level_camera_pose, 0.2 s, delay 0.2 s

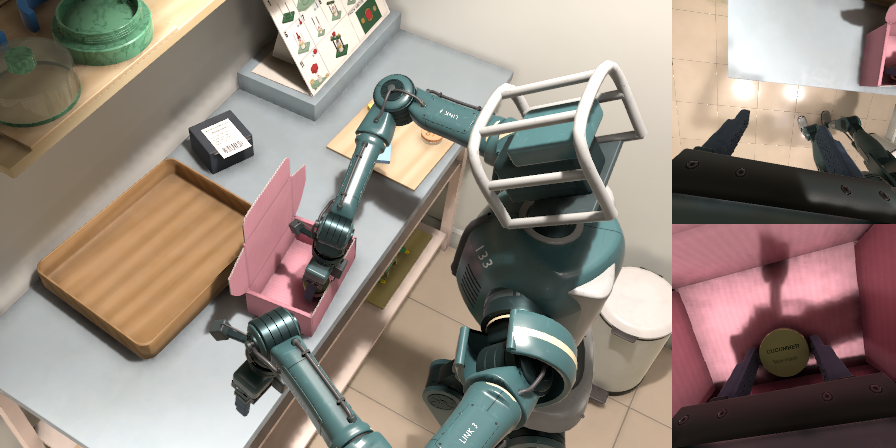R -22 1420 995, -18 98 9, 41 -1 91, 66. L -102 1174 614, -14 98 11, 62 0 78, 86. Base. Camera 2290, 1 77 63, 100 -1 0
R495855499482598509541499591066 L474794403486598511562500578086 B500500500

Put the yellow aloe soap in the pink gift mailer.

R495852499482598509541499591066
